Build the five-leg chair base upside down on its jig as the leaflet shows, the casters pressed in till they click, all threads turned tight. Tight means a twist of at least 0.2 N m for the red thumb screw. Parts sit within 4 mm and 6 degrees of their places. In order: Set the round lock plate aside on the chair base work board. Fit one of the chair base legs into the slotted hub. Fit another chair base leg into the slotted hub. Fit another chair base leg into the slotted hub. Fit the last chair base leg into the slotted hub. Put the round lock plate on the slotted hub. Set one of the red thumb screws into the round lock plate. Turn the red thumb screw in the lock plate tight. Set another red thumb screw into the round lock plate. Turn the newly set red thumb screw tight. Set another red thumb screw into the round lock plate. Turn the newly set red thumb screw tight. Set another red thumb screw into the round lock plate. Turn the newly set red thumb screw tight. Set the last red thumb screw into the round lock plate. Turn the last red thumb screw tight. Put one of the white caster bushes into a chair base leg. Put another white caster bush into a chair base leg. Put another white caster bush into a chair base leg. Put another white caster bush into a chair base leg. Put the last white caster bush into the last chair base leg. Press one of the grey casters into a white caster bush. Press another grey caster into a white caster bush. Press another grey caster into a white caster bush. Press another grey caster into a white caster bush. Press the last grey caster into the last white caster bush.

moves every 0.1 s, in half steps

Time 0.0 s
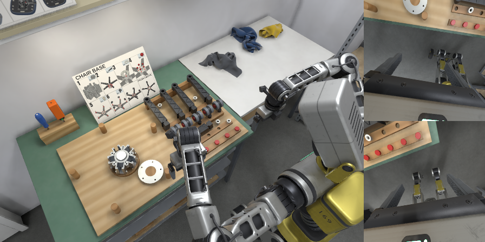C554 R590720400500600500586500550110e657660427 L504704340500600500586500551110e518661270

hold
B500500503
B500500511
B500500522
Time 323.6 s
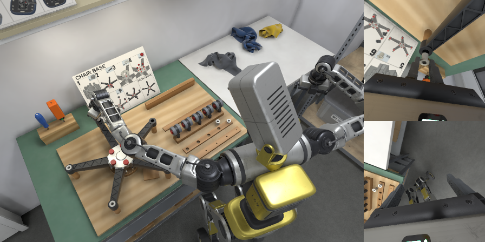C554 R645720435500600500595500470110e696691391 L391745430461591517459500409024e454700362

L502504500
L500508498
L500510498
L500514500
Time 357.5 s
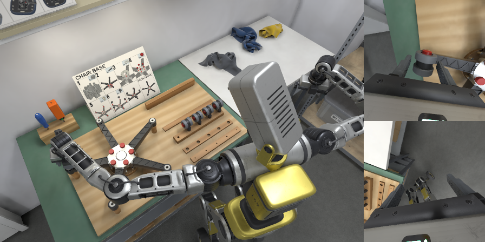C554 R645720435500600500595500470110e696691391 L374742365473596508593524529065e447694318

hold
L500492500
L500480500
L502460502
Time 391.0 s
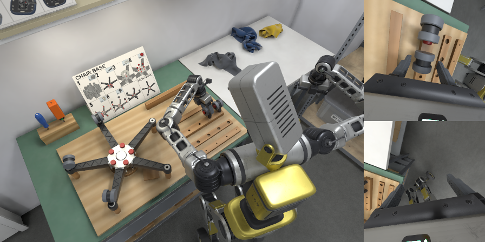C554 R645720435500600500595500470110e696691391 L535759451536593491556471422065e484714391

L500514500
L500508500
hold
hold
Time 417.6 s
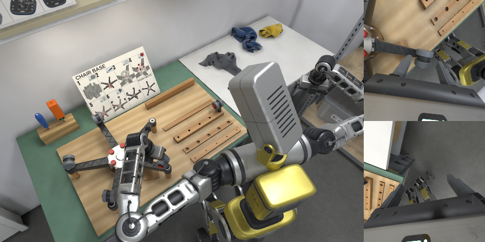C554 R645720435500600500595500470110e696691391 L476733365530594516592476470064e463681284

L506526503
L510534503
L510536501
L508530501
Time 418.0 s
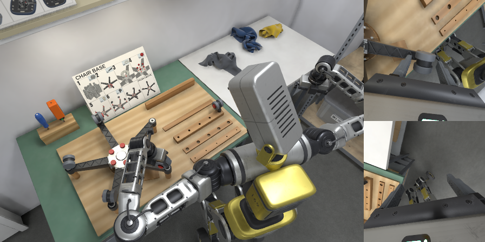C554 R645720435500600500595500470110e696691391 L478740365530594516592476470064e463680285

L506520503
L504510500
L500504500
hold
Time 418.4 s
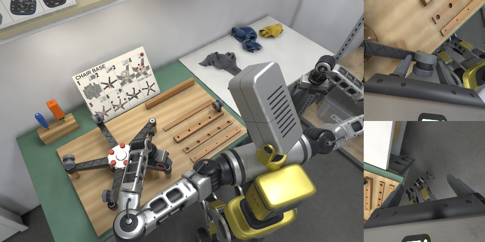C554 R645720435500600500595500470110e696691391 L479742365530594516592476470064e462680285

L500500500500500500460
L500500500500500500460
L500500500500500500460
L500500500500500500490
L500500500500500500490
L500500500500500500490
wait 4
L500498500
L500496500
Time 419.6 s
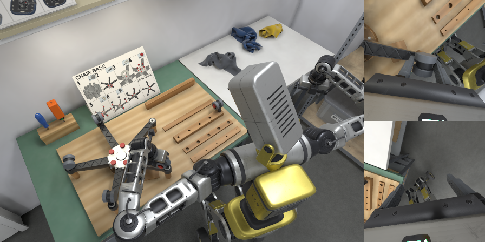C554 R645720435500600500595500470110e696691391 L479742365530594516592476470049e462680285

L500494500
L500492500
hold
hold
L502498500
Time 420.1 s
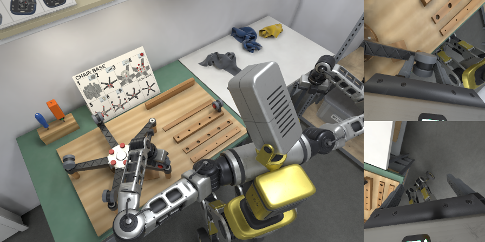C554 R645720435500600500595500470110e696691391 L478741365531594515592475470049e462680285

L502502500502500502516
hold
L500500500500500500500
hold
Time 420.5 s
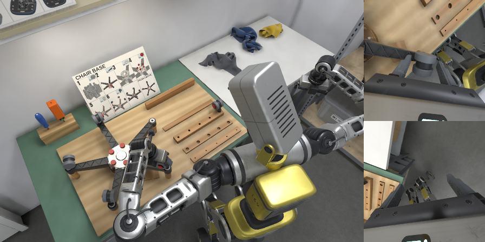C554 R645720435500600500595500470110e696691391 L479742365530594516592476470065e462680285

hold
L500492500
L500480500
L500460500
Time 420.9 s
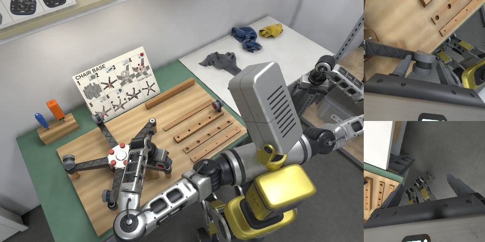C554 R645720435500600500595500470110e696691391 L479740365530594516592476470065e462680285

L504444504
L523442531502506502500
L543448561502512502500
L559464583502516504500
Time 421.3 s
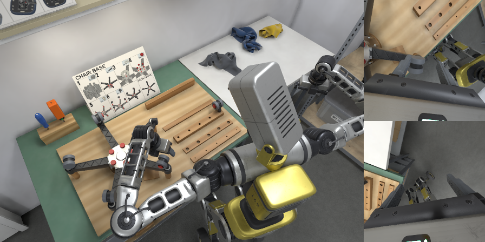C554 R645720435500600500595500470110e696691391 L483727372529594515591477465065e457684293

L570480595504518504500
L573492599504518504500
L573496599504518504500e479562679
L575500601506518505500
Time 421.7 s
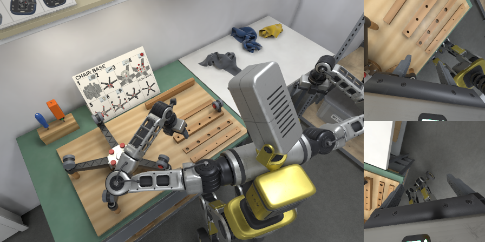C554 R645720435500600500595500470110e696691391 L499725393528595513586481453065e446699330

L577504603506518505500
L579510604506520505500
L577514603506520505500
L577516603504520504500
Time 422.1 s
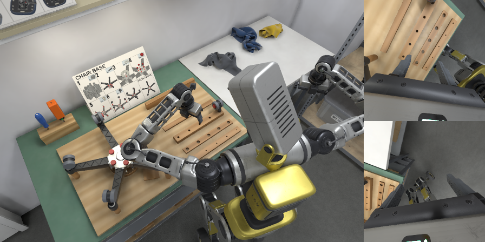C554 R645720435500600500595500470110e696691391 L516726416526596512579486440065e455704363

L577520603504520504500
L575526603506520505500
L573530603506518503500
L573536601506518503500
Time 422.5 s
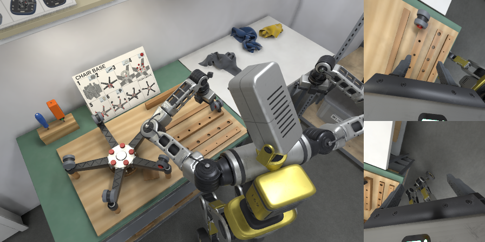C554 R645720435500600500595500470110e696691391 L533731439524596511570490429065e472705385

L571542599506520505500e587494564
L562546588504518504500e585496552
L550548572504514502500e572502537
L534550552504508500500
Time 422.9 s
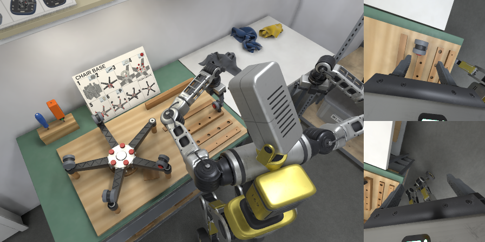C554 R645720435500600500595500470110e696691391 L547741457522597509560493421065e491704397

L522548535504506500500
L512538519
L503526508
L500514504
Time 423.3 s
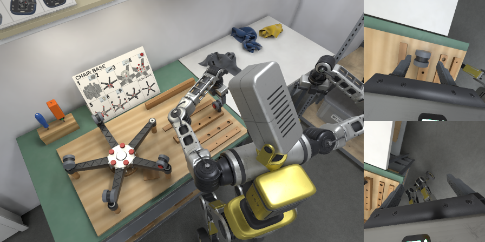C554 R645720435500600500595500470110e696691391 L550748462522597509558495419065e497707399

hold
hold
L498508500
L496520500500502500500
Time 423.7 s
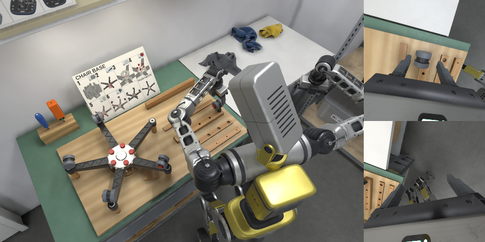C554 R645720435500600500595500470110e696691391 L550750462522597510558495419065e497708399

L496538500
L498550500
L500546500
L500532500
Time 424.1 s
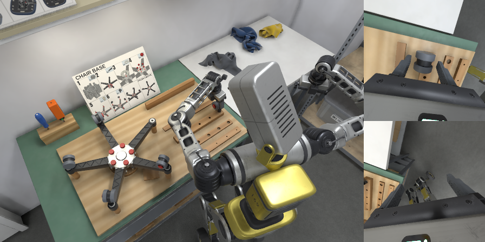C554 R645720435500600500595500470110e696691391 L550759462522597510557495418065e497712398

L500518500
L500510500
hold
hold
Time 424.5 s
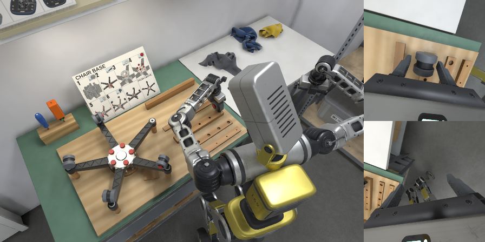C554 R645720435500600500595500470110e696691391 L550762462523597510558495418065e497714397

L500498500500500498460
L500498500500500498460
L500500500500500500460
L500500500500500500490
L500500500500500500490
